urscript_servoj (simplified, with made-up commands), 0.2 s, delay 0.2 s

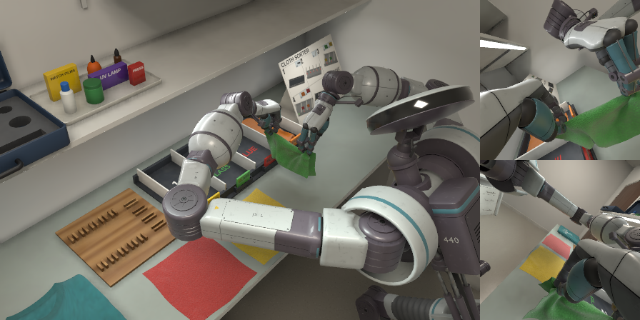R joints 107 65 -60 129 117 -62 -32, 518 -107 187, -1 22 -98, -4 98 22, 0, tips 14 51 152, 26 60 154, 5 64 156. L joints 121 35 -79 103 111 -49 -27, 689 -105 186, 1 -29 -96, -4 96 -29, 0, tips 22 -51 153, 31 -66 155, 6 -62 154. Torso joints 309. Base. Camera -143 965 1131, 53 -57 -63, -72 -69 2
right: servoj([1.8619, 1.1281, -1.0445, 2.2591, 2.0488, -1.0820, -0.5565])
right: rq_move(255)
right: set_thumb([0.014, 0.051, 0.152])
right: set_index([0.026, 0.060, 0.154])
right: set_middle([0.005, 0.064, 0.156])
left: servoj([2.1127, 0.6167, -1.3807, 1.8014, 1.9332, -0.8594, -0.4706])
left: rq_move(255)
left: set_thumb([0.022, -0.051, 0.153])
left: set_index([0.031, -0.066, 0.155])
left: set_middle([0.006, -0.062, 0.154])
set_torso([0.309])
set_base([0.000, 0.000, 0.0000])

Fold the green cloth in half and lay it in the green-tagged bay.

right: servoj([1.8499, 1.0631, -1.0361, 2.1488, 2.0599, -1.0972, -0.6094])
right: set_thumb([0.024, 0.075, 0.142])
right: set_index([0.028, 0.043, 0.147])
right: set_middle([0.006, 0.054, 0.149])
left: servoj([2.0924, 0.5855, -1.3529, 1.6777, 1.9927, -0.8959, -0.5900])
left: set_thumb([0.024, -0.075, 0.143])
left: set_index([0.029, -0.049, 0.148])
left: set_middle([0.006, -0.055, 0.150])
set_base([0.000, 0.000, -0.0001])
